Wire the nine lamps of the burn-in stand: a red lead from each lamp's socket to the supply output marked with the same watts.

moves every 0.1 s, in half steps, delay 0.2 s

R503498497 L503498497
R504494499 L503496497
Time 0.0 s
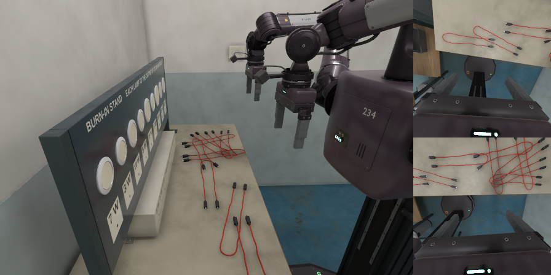C526 R551566482500600500490500600110e627496484 L554564378500600500490500600110e595481308

R502486499e498486501 L502486499e499486503
R501472497e497472503 L502472499e497472503
R503460497e496462501 L504462499e496462501
R504452499e497456497 L503452497e501458502
R504446499e498454494 L503446497e505456502
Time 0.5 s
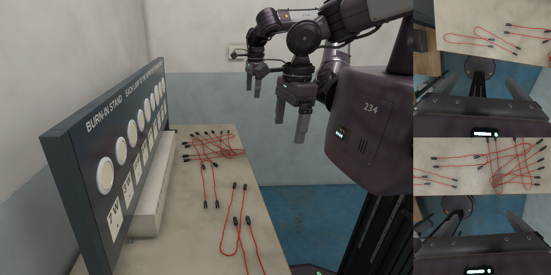C526 R551559482500600500490500600110e627490484 L554557378500600500490500600110e595476308

R503452497e497456497 L503452497e503458503
R501458497e496460501 L502460499e499460503
R501462497e497462503 L502464499e497462503
R502460499e498460501 L502462499e496462501
R504460499e498460501 L503460497e498460501
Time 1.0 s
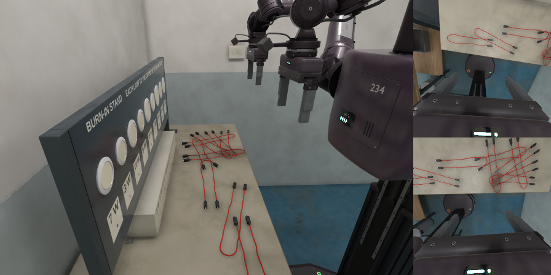C526 R551548482500600500490500600110e627479483 L554546378500600500490500600110e596465308

R503460497e498460501 L503460497e498460501
R503458497e498460501 L503458497e499460503
R503460497e496460501 L503460497e499460503
R501460497e496460501 L504460499e499460503
R502460499e496460501 L504462499e499460503
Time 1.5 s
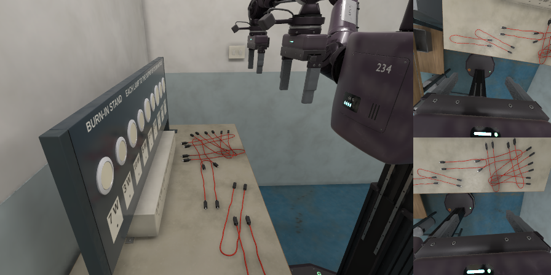C526 R551536482500600500490500600110e627468483 L554534378500600500490500600110e596454308

R504462499e499462503 L501464497e496460501
R503470497e498464507 L501472497e492462501
R503482497e498478505 L503484497e492476501
hold
hold
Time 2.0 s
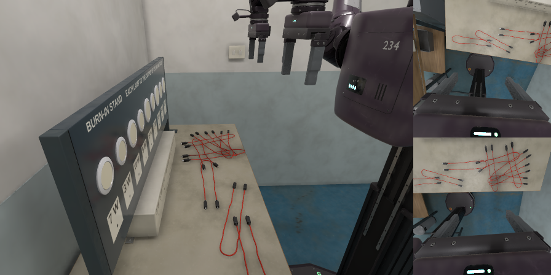C526 R551529482500600500490500600110e627458484 L554527378500600500490500600110e595444308

hold
L504496499
hold
B501497499
B502489497
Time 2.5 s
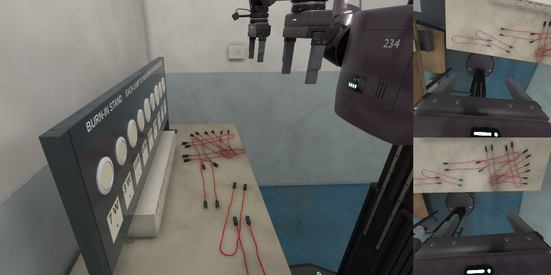C526 R551529482500600500490500600110e627458484 L554527378500600500490500600110e595444308

B504477494
B507466492
B509458490
B509453488
B508453488
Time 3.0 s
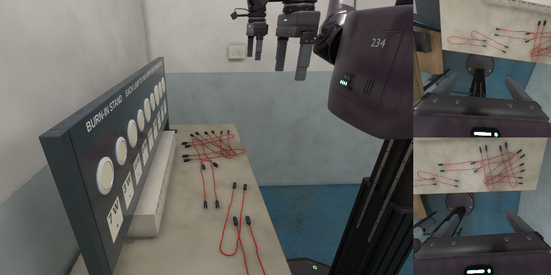C526 R549529500500600500493500600110e625458498 L549527396500600500493500600110e589444323

B508456489
B507463491
B505473493
B503485496
hold
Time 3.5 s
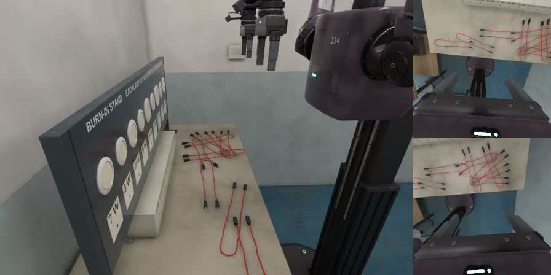C526 R548529524500600500497500600110e624458519 L544527420500600499497501600110e581444345

hold
hold
hold
hold
hold
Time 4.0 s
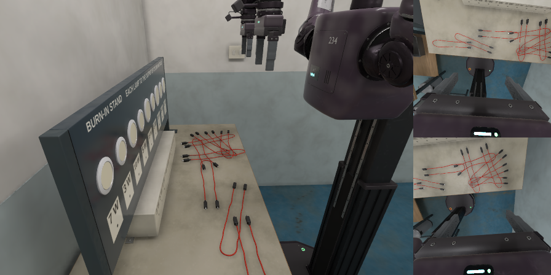C526 R548529522500600500497500600110e624458520 L544527418500600500497500600110e581444347

hold
hold
hold
hold
R503526497500498500460
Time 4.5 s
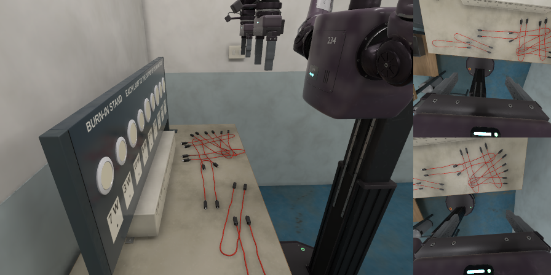C526 R548529524500600500497500600110e624458520 L544527419500600500497500600110e580444347

R502560499501494502460
R500592496501484502460
R499614487500474504460
R497620471499464507460e485544543
R492616456498454510460e476536536
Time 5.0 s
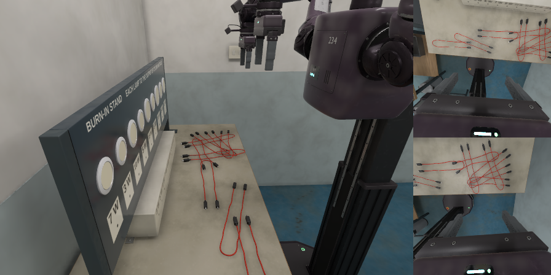C526 R547548522499600500485500599078e623467529 L544527420500600500497500600110e580444347

R490608441498448512463
R487602427496446512500
R481594419494448511500
R479588413493450509500
R477578410491454510500
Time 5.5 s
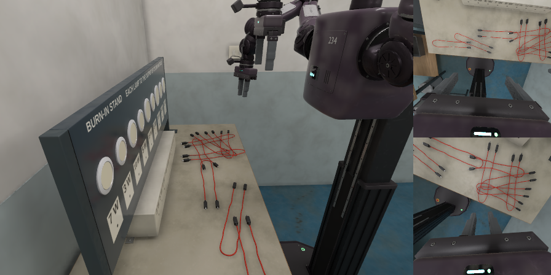C526 R543579506491599493442500581026e611479540 L544527419500600500497500600110e581444347

R477568410491458510500
R481552423492466508500
R486538441493476505500
R488530451495482504500e482652499
R489528453495484504500e478626483
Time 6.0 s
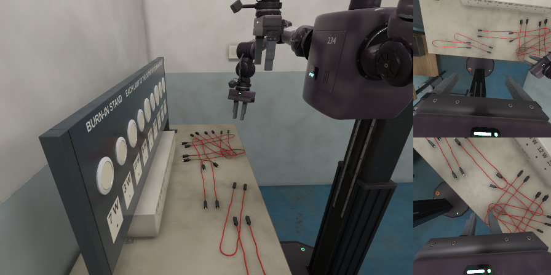C526 R537596485489598482417501555026e594513549 L544527419500600500497500600110e581444347

R483534438495480504500e461604475
R474546413492472506500e443594463
R467554395489466505500e429580456
R462556390487466505500e424556454 L501500497
R461554391487470505500e430554447
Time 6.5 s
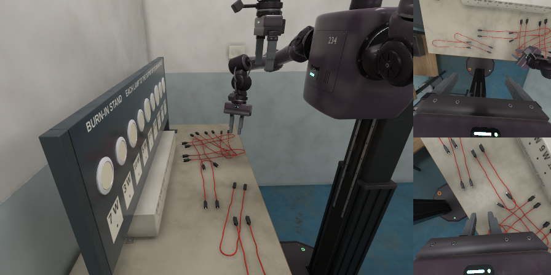C526 R530610462491595471405501531026e582542541 L544527419500600500497500600110e580444347

R460552393486474504500e438562435
R457550392486474504500
R454550396486476504500
R448552396486480502500
R442554398483482501500
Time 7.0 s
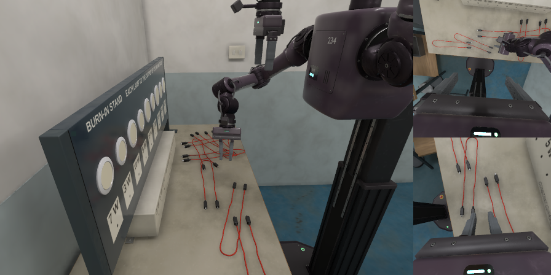C526 R517625432498590457400500505026e564558523 L544527419500600500497500600110e581444347

R441554412485484500500
R445550430487490501500
R452542453488494503500
R468532476492498501500
R484522492496502500500
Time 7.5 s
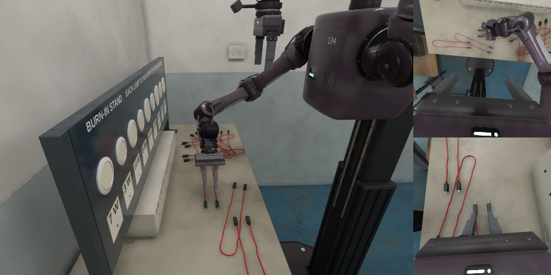C526 R503638413504585448400500493026e552564501 L543527419500600500497500600110e581444347

R495512498
R498506501
R501502502
hold
hold
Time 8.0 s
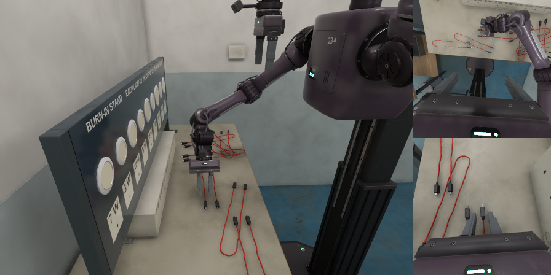C526 R501641412504584446400500493026e552565498 L544527419500600500497500600110e581444347

hold
hold
hold
R504498500
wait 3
R501504493
R501512487
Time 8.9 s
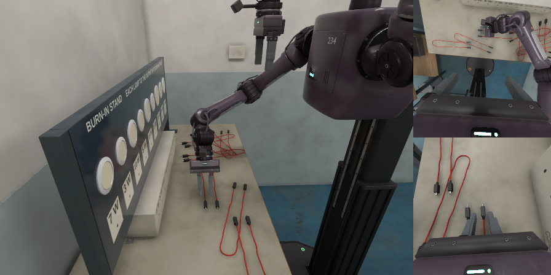C526 R501641412504584446400500494026e552565498 L544527419500600500497500600110e581444347

R500522485498500501500
R499526487
R501524491
R502518495
R503512497
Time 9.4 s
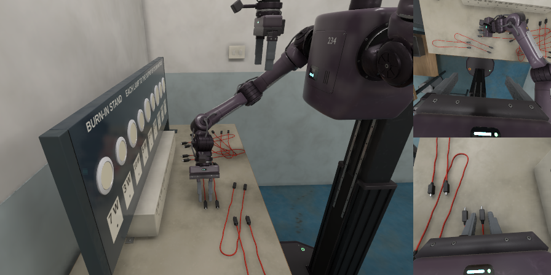C526 R500647409503584445400500493026e551566494 L544527419500600500497500600110e581444347

R502506499
hold
hold
hold
R502498499500500500474
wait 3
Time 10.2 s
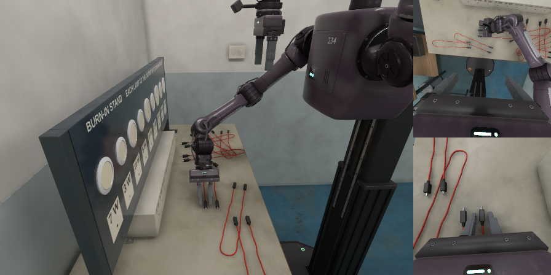C526 R500649409503584445400500493023e551567493 L544527419500600500497500600110e581444347

hold
hold
R503490501
R503476501500504500500
R498464505500520500500
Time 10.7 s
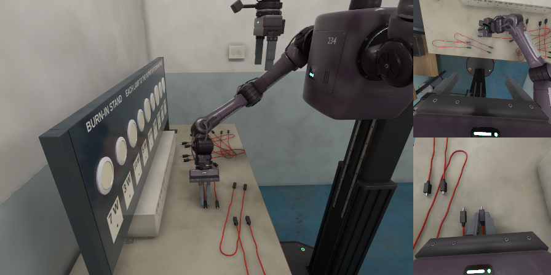C526 R500648409503584445400500494012e551567493 L544527419500600500497500600110e581444347

R491456515500540500500
R484458529500556500500
R478468540498566501500
R471480545498572501500
R466488549500574500500
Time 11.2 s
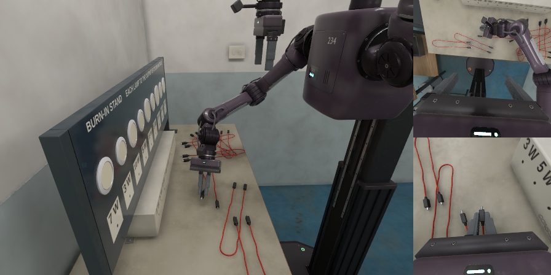C526 R497638415482584448406500534012e561569505 L544527419500600500497500600110e581444347

R463494550500574500500
R460498549500572500500
R457502548500572500500
R454504545502574499500
R453504539503568501500
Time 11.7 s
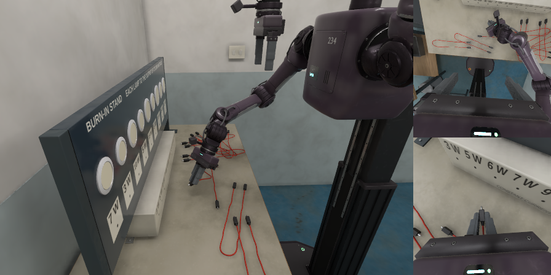C526 R484637430451584475457501590012e571574507 L544527419500600500497500600110e580444347

R457504527501556502500
R461504516501540502500
R470500506500524500500
R481498501502512499500
R491498499
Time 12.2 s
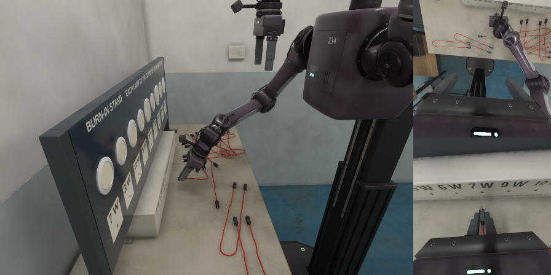C526 R474639436446584497496501600012e569577499 L544527419500600500497500600110e580444347

R497498499
R500498500498500501500
R502498499
hold
hold
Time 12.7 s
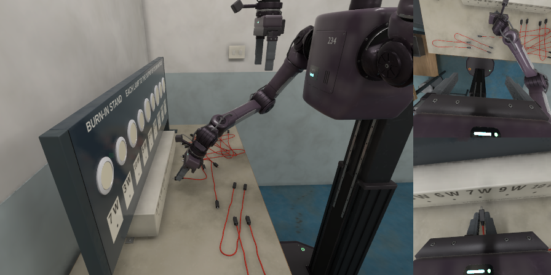C526 R473639436446584498497501600012e568577498 L544527419500600500497500600110e581444347

R490496498503500501500
R479496496
R477496497
R478496499
R478496499
R477498497
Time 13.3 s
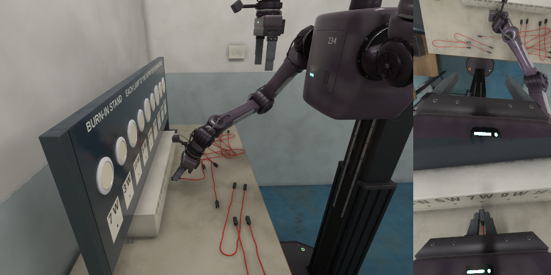C526 R467638436445584499497500600012e564576495 L544527419500600500497500600110e581444347

R473498498
R471498497
R473498498
R482498499500502504500
R491498499
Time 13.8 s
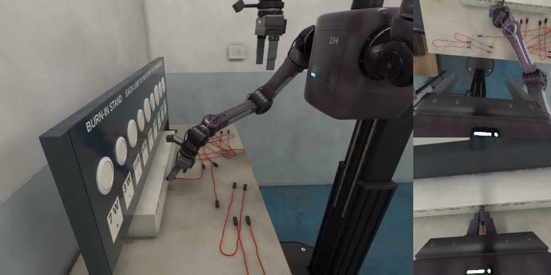C526 R464638436447585499497499600012e562575491 L545527419500600500497500600110e580444348

R502498499
R504498498
hold
hold
hold
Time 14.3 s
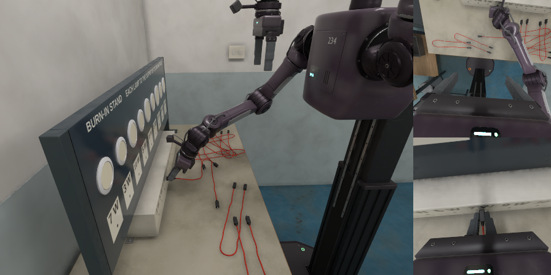C526 R464638436445584499498499600012e562575493 L543527419500600500497500600110e580444347

R501498497500500500518
hold
hold
hold
hold
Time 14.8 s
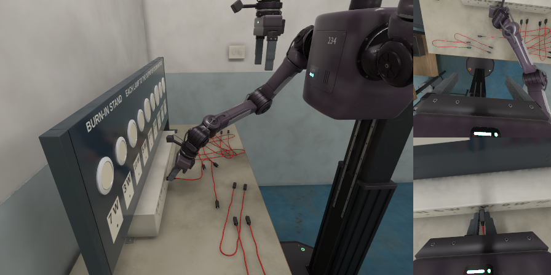C526 R464638435445584499498499600027e562575492 L544527419500600500497500600110e580444347

hold
Re495494504
Re481484512
Re468472518
Re465466519
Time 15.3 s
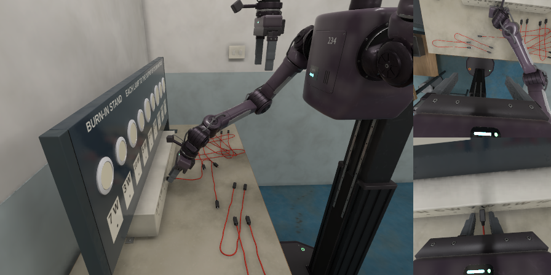C526 R464638435445584499498499600030e561574494 L544527419500600500497500600110e581444347

Re465464515
Re453454518
R501496502500500500500e458456513
Re464460507
Re464458502
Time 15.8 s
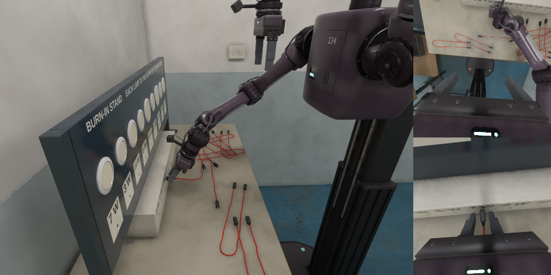C526 R464638435445584499498499600030e551564498 L544527419500600500497500600110e581444347

R503498501e465458499
R514486503e478468509
R533468506e499484522
R552448521500500496500e516490543
R566430548501500491500e526488563
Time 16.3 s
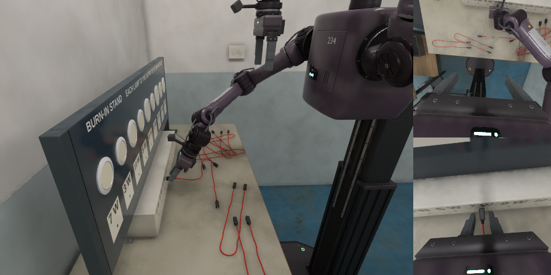C526 R468635436445584499497499600030e546555502 L543527419500600500497500600110e581444347

R565424572500500489500e535482572
R558428591500500489500e537472573
R549432601501500491500
R544436605501500491500e542450574
R540438607502500490500e544440573
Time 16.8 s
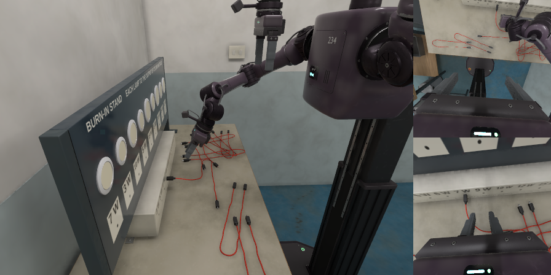C526 R484616456452588499497500600030e556549523 L544527419500600500497500600110e580444347

R539438607501500493500
R539440607501500493500
R539440607
R534442603500500496500
R531448595
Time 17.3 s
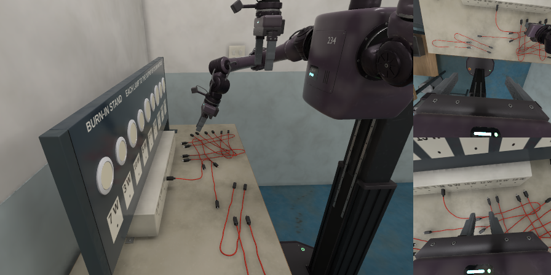C526 R494600486457591500497499600030e573531542 L544527419500600500497500600110e580444347

R526456578
R520466559
R514476539
R509486522
R506492508
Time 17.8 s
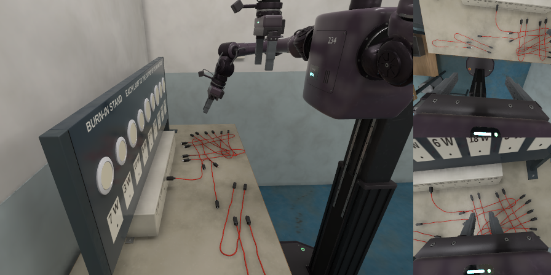C526 R500589506459591499497499600030e589518548 L544527419500600500497500600110e580444347

hold
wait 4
R501498497
hold
R503498497
R503498497
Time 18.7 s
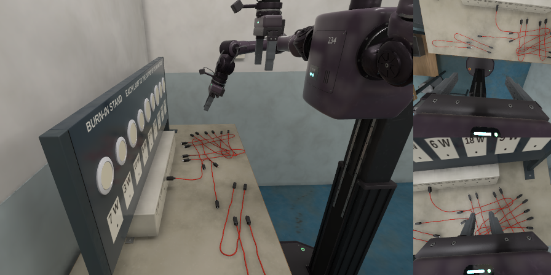C526 R501588507459591499497499600030e590517549 L544527419500600500497500600110e580444347

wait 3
L503500501502498499500
L502502506504494498500
L501506508506490498500
L502508510507488495500
L501508513508486494500
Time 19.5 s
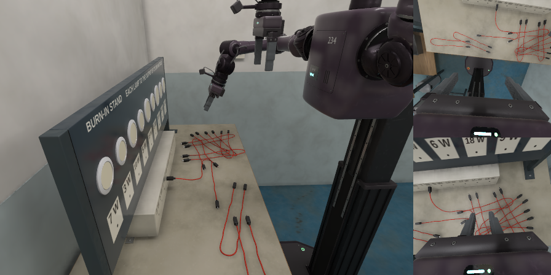C526 R501588507459591499497499600030e590517549 L544528421501600502493498600110e578445347

L501508517510482494500e461520490
L501508519512480493500e455526486
L500510522513476490500e455528486
L499512524514472488500e453532487
L500512526514470486500e450538484
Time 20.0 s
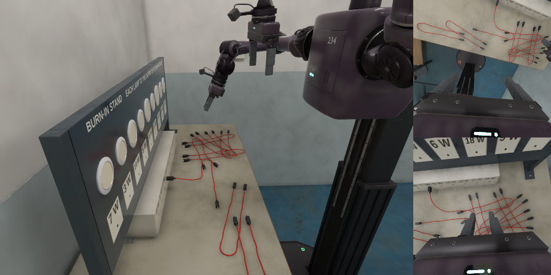C526 R501588507459591499497499600030e590517549 L543530426507599513474490596110e569450343

L498510527515466485500e449542482
L495510528516462482500e448548480
L492510527517458478500e448556479
L489510526516454476500e449562478
L487510525516452471500e453566476
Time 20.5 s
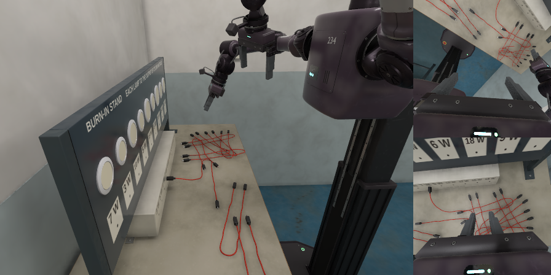C526 R501588507459591499497499600030e590517549 L541534435516594531441484579110e555463338

L484512524515450468500e456572477
L481512521514446466500e459578476
L475514517512442462500e464584476
L470518512511440459500e470586476
L466524508510440457500e478590474
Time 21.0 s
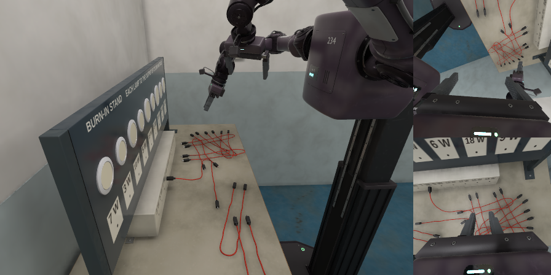C526 R501588507459591499497499600030e590517549 L534538442523580555406505533110e543483331

L462528503508438453500e485592476
L460534497505436450500e492592475
L457540490504434448500e503590475
L456548484503434445500e507594475
L458556477502436443500e514590477
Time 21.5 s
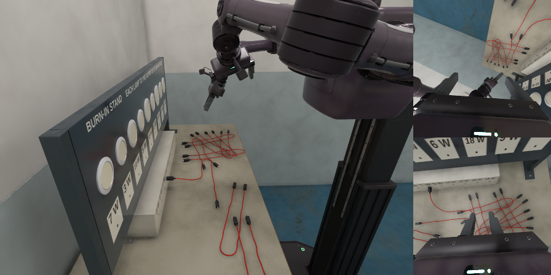C526 R501589507459591499497499600030e591517549 L524546442520568571412545482110e541508323

L459566469499436442500e523586477
L461572464498436442500e531582476
L467578457498436442500e535576479
L471584451495438441500e541572479
L478590447493440442500e542564482
